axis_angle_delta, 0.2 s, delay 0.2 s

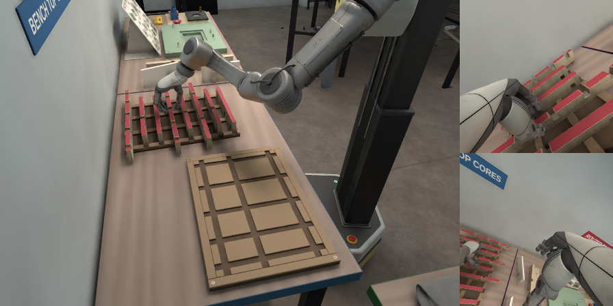R 597 -111 1356, 0 0 -100, 100 0 0, 104, tips 9 -10 133, 25 112 135, 7 113 135, -11 113 131. L 709 138 917, 0 0 -100, -96 -28 0, 26, tips 15 -30 134, 25 -72 135, 6 -72 135, -11 -71 131. Base. Camera 428 1145 1526, 5 -78 -63, -100 -6 -1

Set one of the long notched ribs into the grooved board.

right position: 0.0 0.0 0.0
left position: 0.0 0.0 -2.2; rotation: -0.35 -0.77 0.53 0.1; gripper: 1.7; thumb: 0.0 -0.4 0.0; index: 0.0 0.6 0.0; middle: 0.0 0.4 0.0; ring: 0.0 0.7 0.0
base: 0.0 0.0 0.0
